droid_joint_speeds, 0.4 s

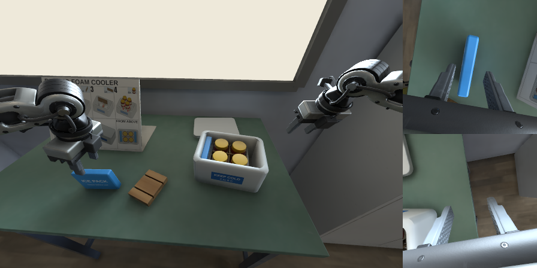R joints 95 61 -90 100 -99 77 36, 519 -303 153, 36 3 -93, 7 -100 0, 54. L joints 98 74 -95 126 -98 105 141, 343 355 127, -1 31 -95, 100 2 0, 46. Torso joints 376. Base. Camera 125 7 439, 77 6 -64, 8 -100 0

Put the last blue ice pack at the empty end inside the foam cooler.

[0.00, 0.00, 0.00, 0.00, 0.00, 0.00, 0.00, 0.51, -0.03, 0.02, -0.02, -0.01, -0.04, -0.01, 0.07, 0.59, 0.000, 0.000, 0.000, 0.000]
